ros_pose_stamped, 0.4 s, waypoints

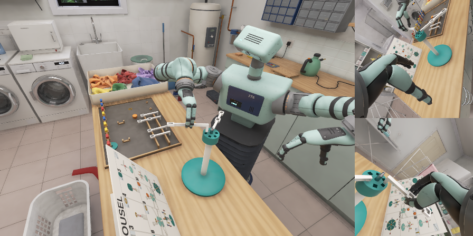R 575 -19 295, 28 23 -93, 65 67 36, 13, tips 13 25 104, 17 50 106, 3 51 105. L 503 294 309, 1 1 -100, -47 88 0, 81, tips 13 10 103, 18 -89 104, 3 -90 105. Base. Camera 935 231 647, -61 -51 -60, -66 75 2
right_pose: {position: {x: 0.5750, y: -0.0192, z: 0.2955}, orientation: {x: 0.372, y: 0.910, z: 0.162, w: 0.089}}
right_gripper: {position: 0.0132}
right_thumb: {thumb_x: 0.0126, thumb_y: 0.0247, thumb_z: 0.1045}
right_index: {index_x: 0.0173, index_y: 0.0500, index_z: 0.1058}
right_middle: {middle_x: 0.0034, middle_y: 0.0510, middle_z: 0.1052}
left_pose: {position: {x: 0.5025, y: 0.2939, z: 0.3088}, orientation: {x: -0.243, y: 0.970, z: 0.003, w: 0.006}}
left_gripper: {position: 0.0806}
left_thumb: {thumb_x: 0.0127, thumb_y: 0.0104, thumb_z: 0.1033}
left_index: {index_x: 0.0178, index_y: -0.0891, index_z: 0.1042}
left_middle: {middle_x: 0.0034, middle_y: -0.0896, middle_z: 0.1052}
base: {forward: 0.0000, left: 0.0000, turn_left: 0.000}

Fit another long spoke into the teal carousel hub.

right_pose: {position: {x: 0.5749, y: -0.0208, z: 0.2881}, orientation: {x: 0.380, y: 0.904, z: 0.176, w: 0.085}}
right_gripper: {position: 0.0007}
right_thumb: {thumb_x: 0.0148, thumb_y: 0.0443, thumb_z: 0.0974}
right_index: {index_x: 0.0167, index_y: 0.0370, index_z: 0.1005}
right_middle: {middle_x: 0.0032, middle_y: 0.0461, middle_z: 0.1030}
left_pose: {position: {x: 0.5029, y: 0.2951, z: 0.3083}, orientation: {x: -0.243, y: 0.970, z: 0.003, w: 0.006}}
left_thumb: {thumb_x: 0.0127, thumb_y: 0.0103, thumb_z: 0.1033}
base: {forward: -0.0001, left: 0.0001, turn_left: 0.000}
